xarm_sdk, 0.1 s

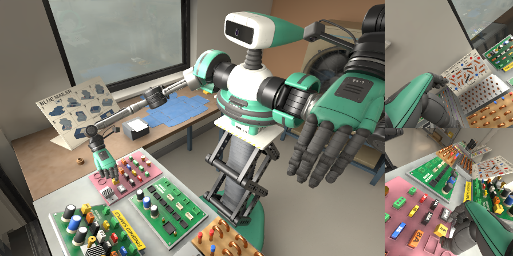R 568 -284 50, 0 0 -100, 6 100 0, 21, tips 15 22 124, 15 72 125, 6 43 74, -10 41 66, -22 39 60. L 438 388 539, 0 0 -100, -100 0 0, 96, tips 15 12 123, 21 -106 124, 4 -106 125, -13 -107 122, -28 -104 102. Base. Camera 775 449 783, -56 -60 -57, -73 69 0
right.set_servo_cartesian([567.7, -283.8, 50.3, 179.9, -0.1, 176.5])
right.set_gripper_position(186)
right.move_thumb(14.8, 21.7, 124.3)
right.move_index(15.1, 72.2, 125.1)
right.move_middle(5.8, 43.2, 74.2)
right.move_ring(-10.2, 40.5, 65.9)
right.move_little(-21.7, 38.6, 59.9)
left.set_servo_cartesian([438.2, 387.6, 539.3, -180.0, -0.1, -89.9])
left.set_gripper_position(850)
left.move_thumb(15.1, 12.0, 123.1)
left.move_index(21.1, -105.7, 124.2)
left.move_middle(4.0, -106.2, 125.3)
left.move_ring(-12.5, -106.9, 121.5)
left.move_little(-28.1, -104.4, 102.2)
base.move(0.0, 0.0, 0.0)

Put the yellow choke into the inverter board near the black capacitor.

right.set_servo_cartesian([567.3, -282.6, 35.0, 180.3, -0.3, 176.0])
right.set_gripper_position(159)
right.move_thumb(14.8, 23.7, 124.3)
right.move_index(15.1, 71.2, 125.0)
right.move_middle(5.8, 44.2, 74.2)
right.move_ring(-10.3, 40.6, 65.2)
right.move_little(-20.7, 38.6, 59.8)
left.set_servo_cartesian([438.6, 387.7, 539.0, -180.0, -0.1, -89.9])
base.move(-0.1, 0.0, 0.0)
